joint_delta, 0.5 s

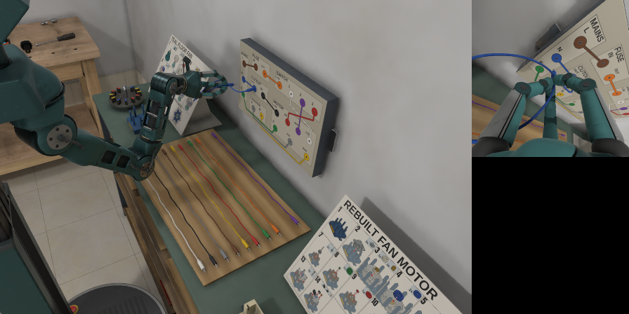R joints -24 35 118 10 -88 78, 645 202 1135, 97 -9 -24, 0 -94 35, 0, tips 0 -3 152, 12 7 151, -6 4 154. Torso joints 624. Base. Camera 119 -835 1766, 38 67 -63, 88 -48 2

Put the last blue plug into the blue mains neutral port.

R506510474510519491500t500510494i490494495m516490489 B500500500
